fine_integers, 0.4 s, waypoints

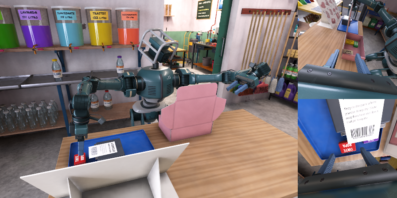R 535 -526 935, 2 -16 -99, 100 7 1, 79. L 505 272 1097, 3 -87 -49, -100 -3 -1, 50. Base. Camera 1210 -424 1429, -87 27 -40, 30 95 0
53493,-52585,93473,20580,22009,-1569,7884,50506,27196,109677,16036,-15595,9451,4994,0,0,0

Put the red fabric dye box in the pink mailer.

53741,-53595,87682,20591,22005,-1565,7584,50483,27194,109697,16102,-15547,9465,4994,-2,-4,-4
